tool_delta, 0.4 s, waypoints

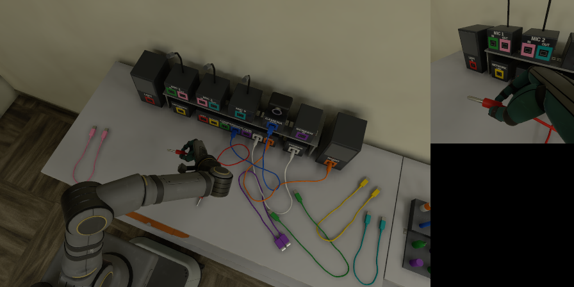R -110 874 378, -67 72 17, 24 0 97, 2, tips 13 29 104, 13 49 105, 6 38 53. Base. Camera 1000, -1 91 42, 100 1 0

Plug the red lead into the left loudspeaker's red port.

R593530509458501544498t504527487i505475487m500500499 B500500500
